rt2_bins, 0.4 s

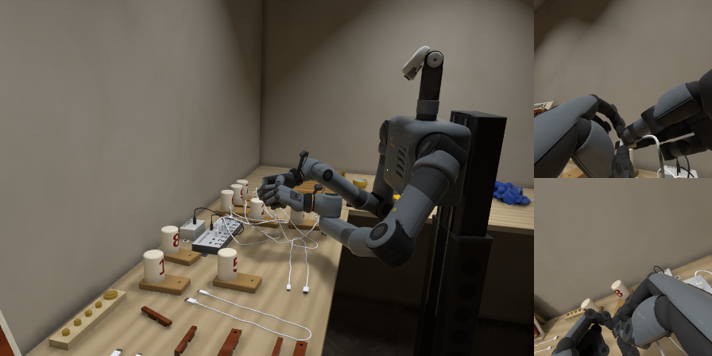R 549 -13 197, 33 87 -36, 92 -38 -9, 0, tips 17 40 123, 24 50 125, 6 54 125, -13 40 64. L 557 5 182, 80 -38 -47, -60 -41 -69, 3, tips 18 -31 107, 25 -57 108, 6 -45 63, -14 -43 56. Base. Camera 553 1278 607, 0 -97 -26, -100 0 3

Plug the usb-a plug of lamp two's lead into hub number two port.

0 128 128 128 128 128 128 255 128 128 128 128 128 128 128 128 128 128 128 125 128 128 128 128 128 128 255 128 128 128 128 128 128 128 128 128 128 128 128 128 128 128
